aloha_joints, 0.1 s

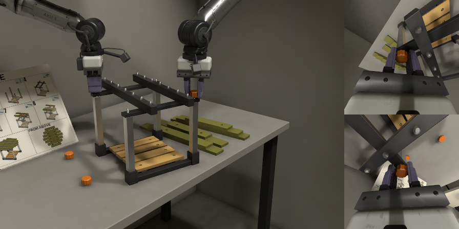R joints -56 -9 -51 98 -49 -68 167, -95 97 976, 0 0 -100, 91 -41 0, 27. L joints 9 70 -87 125 15 -56 -141, 115 328 975, 0 0 -100, -66 -75 0, 26. Torso joints 653. Base. Camera 1052 -291 1317, -81 47 -35, 50 86 -1
[0.157, 1.224, -1.515, 2.178, 0.258, -0.971, -2.454, 0.28, -0.979, -0.156, -0.891, 1.706, -0.856, -1.185, 2.920, 0.29, 0.653, 0.000, 0.000, 0.000]

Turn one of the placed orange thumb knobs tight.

[0.209, 1.222, -1.576, 2.175, 0.253, -0.967, -2.727, 0.20, -0.979, -0.156, -0.891, 1.706, -0.857, -1.186, 2.919, 0.19, 0.653, 0.000, 0.000, 0.000]
